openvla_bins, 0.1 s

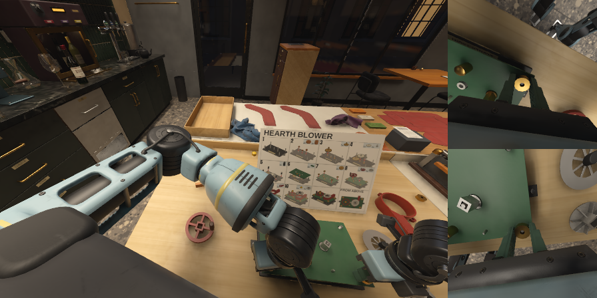R 362 323 379, 0 76 65, 100 2 -2, 27. L 124 309 398, 0 76 65, -99 7 -7, 27. Base. Camera 561, 0 -76 -65

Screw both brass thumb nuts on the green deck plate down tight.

128 128 128 128 160 155 40 128 128 128 128 160 155 40 128 128 128
